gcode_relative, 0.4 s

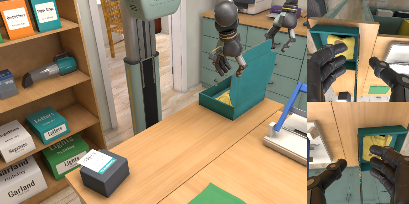R 686 -166 254, 0 26 -96, -100 -1 -1, 39, tips 0 -28 145, 23 28 147, 0 28 146, -23 28 146. L 681 174 252, -1 -26 -97, 100 0 -1, 39, tips 0 29 145, 23 -28 146, 0 -28 146, -23 -28 146. Base. Camera 1220 -960 706, -67 52 -52, 64 76 -7

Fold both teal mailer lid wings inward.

T1 G91 G1 X0.3 Y5.9 Z-21.0 A0.0 B0.0 C0.0 S27.4
T1 M100 (thumb) 0.0 4.4 0.3
T1 M100 (index) 0.0 -6.7 0.0
T1 M100 (middle) 0.0 -6.6 0.0
T1 M100 (ring) 0.0 -6.0 0.0
T2 G91 G1 X0.3 Y-5.3 Z-21.0 A0.0 B0.0 C0.0 S28.3
T2 M100 (thumb) 0.0 -3.5 0.4
T2 M100 (index) 0.0 5.9 0.3
T2 M100 (middle) 0.0 4.8 0.3
T2 M100 (ring) 0.0 4.8 0.3
